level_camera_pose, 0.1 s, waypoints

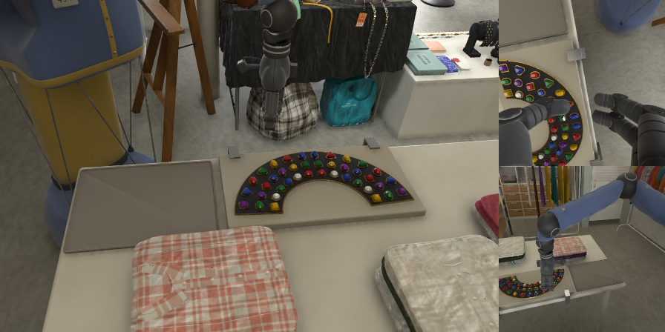R 74 619 881, 0 100 0, 10 0 99, 35, tips 0 -30 158, 15 28 160, -15 28 160. Base. Camera 725, 2 66 75, 100 -3 0
R518655470500600500510500599035t500500500i500500500m500500500 B500500500

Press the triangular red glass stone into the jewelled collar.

R518653471500600500518500598035
